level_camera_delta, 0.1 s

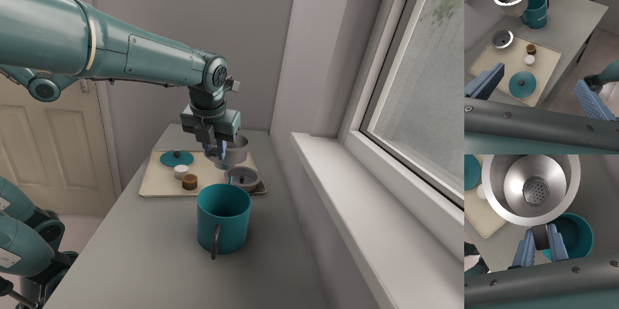R -17 248 481, 12 92 39, 95 1 -31, 21. L -326 152 801, 50 64 -58, -85 27 -44, 110. Base. Camera 1200, 4 46 89, 100 -9 0

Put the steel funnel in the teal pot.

R505497468500493500479 L500500500 B500500500
